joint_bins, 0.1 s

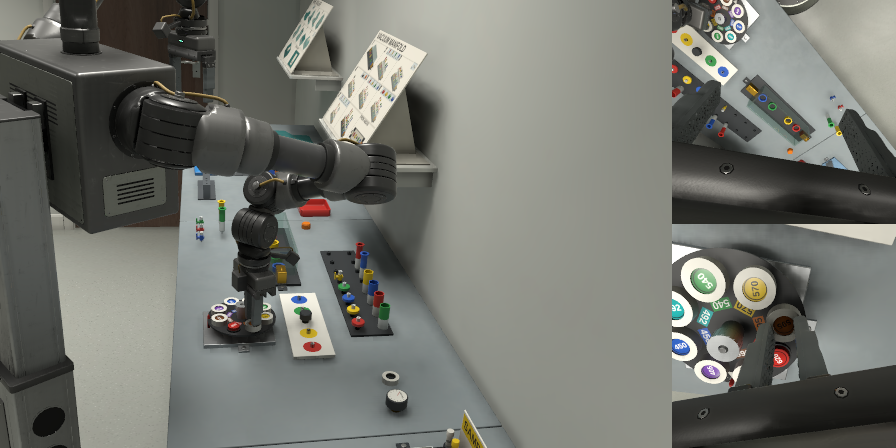R joints 76 23 -121 132 -70 -34 27, 298 -193 65, 1 0 -100, -20 -98 0, 20. L joints 138 12 -85 125 -69 45 -146, 313 52 503, 0 0 -100, 0 100 0, 110. Torso joints 886. Base. Camera -480 -1149 808, 67 63 -39, 70 -71 7

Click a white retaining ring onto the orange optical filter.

126 128 128 126 129 127 126 46 128 128 128 128 128 128 128 255 128 128 128 128
